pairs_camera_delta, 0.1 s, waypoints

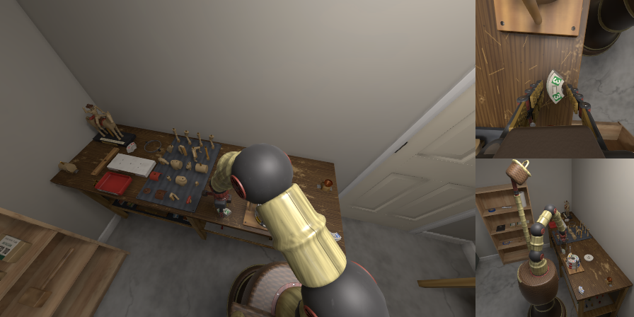R -77 274 918, -1 61 79, -13 78 -61, 53. Base. Head 16 52. Camera 1766, 0 -61 -79

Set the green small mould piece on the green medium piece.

position x=+0 y=+5 z=+6 rotation rx=+0.2 ry=-0.1 rz=+0.1 grip=-35 | base forward=+0 left=+0 turn_left=+0.0 | head pan=-0.2 tilt=+0.0
